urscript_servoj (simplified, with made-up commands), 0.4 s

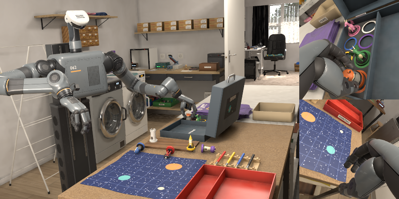R joints 31 84 -33 126 58 -62 45, 562 -297 183, 1 -1 -100, 99 16 1, 34, tips 17 21 124, 26 72 125, 6 72 125, -13 40 67. L joints -29 46 8 125 12 -81 73, 379 491 51, 0 1 -100, -51 -86 0, 25, tips 17 -27 123, 25 -67 124, 6 -68 124, -13 -42 57. Torso joints 637. Base. Camera 1761 -885 546, -77 61 -19, 63 78 -5
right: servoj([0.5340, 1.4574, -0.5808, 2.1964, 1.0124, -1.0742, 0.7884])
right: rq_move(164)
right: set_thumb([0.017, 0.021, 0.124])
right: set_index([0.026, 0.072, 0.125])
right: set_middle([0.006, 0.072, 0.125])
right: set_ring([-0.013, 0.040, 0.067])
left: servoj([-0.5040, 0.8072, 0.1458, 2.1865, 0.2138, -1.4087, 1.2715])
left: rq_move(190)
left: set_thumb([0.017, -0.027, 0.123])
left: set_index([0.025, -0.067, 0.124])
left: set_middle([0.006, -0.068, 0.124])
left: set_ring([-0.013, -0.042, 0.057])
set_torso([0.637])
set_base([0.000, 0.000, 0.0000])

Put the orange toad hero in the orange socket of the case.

right: servoj([0.5364, 1.4551, -0.5824, 2.1957, 1.0119, -1.0765, 0.7877])
right: set_index([0.025, 0.072, 0.125])
left: servoj([-0.5080, 0.8158, 0.1327, 2.1637, 0.2107, -1.3806, 1.2833])
left: rq_move(230)
left: set_thumb([0.018, -0.036, 0.121])
left: set_index([0.025, -0.063, 0.123])
left: set_middle([0.006, -0.064, 0.123])
set_base([0.000, 0.000, -0.0002])
